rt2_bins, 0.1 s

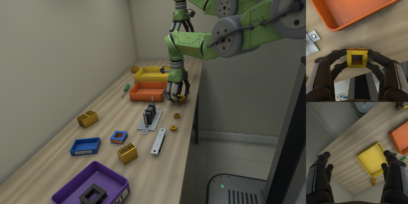R 408 -431 229, 0 0 -100, 55 84 0, 126, tips 18 -74 147, 18 74 147, -18 74 147, -18 -74 147. L 375 -121 25, 0 0 -100, -37 -93 0, 44, tips 19 30 146, 18 -30 146, -18 -30 146, -18 30 146. Base. Camera 212 621 435, 32 -81 -49, -95 -31 -11

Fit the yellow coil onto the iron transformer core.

0 128 128 128 128 128 128 0 128 128 128 128 128 128 128 128 128 128 128 128 130 132 145 128 126 123 196 128 128 128 128 128 128 128 128 128 128 128 128 128 128 128
